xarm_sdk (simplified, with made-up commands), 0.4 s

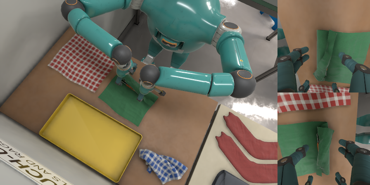R 445 -90 874, -11 1 -99, -99 12 11, 79, tips 0 -49 146, 12 48 147, -12 48 147. L 465 34 874, -10 2 -100, 99 -12 -10, 79, tips 0 49 146, 12 -48 147, -12 -47 147. Base. Camera 749 88 1669, -31 -10 -95, -48 87 7
right.set_servo_cartesian([445.2, -90.1, 874.1, 173.6, 0.1, -96.7])
right.set_gripper_position(534)
right.move_thumb(0.0, -48.7, 145.7)
right.move_index(11.5, 47.7, 147.0)
right.move_middle(-11.5, 47.7, 146.9)
left.set_servo_cartesian([464.5, 34.2, 873.7, -174.3, -0.3, 83.2])
left.set_gripper_position(535)
left.move_thumb(0.0, 49.0, 146.0)
left.move_index(11.5, -47.6, 146.7)
left.move_middle(-11.5, -47.4, 146.9)
base.move(0.0, 0.0, 0.0)

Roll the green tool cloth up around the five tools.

right.set_servo_cartesian([437.0, -87.1, 877.1, 180.1, 0.3, -97.1])
right.set_gripper_position(540)
right.move_thumb(0.0, -49.1, 145.7)
right.move_index(11.5, 47.3, 146.9)
right.move_middle(-11.5, 47.3, 146.8)
left.set_servo_cartesian([454.0, 34.1, 876.5, -180.7, -0.2, 83.2])
left.set_gripper_position(537)
left.move_thumb(0.0, 49.3, 145.9)
left.move_index(11.5, -47.3, 146.6)
left.move_middle(-11.5, -47.1, 146.8)
base.move(-0.1, 0.0, 0.0)
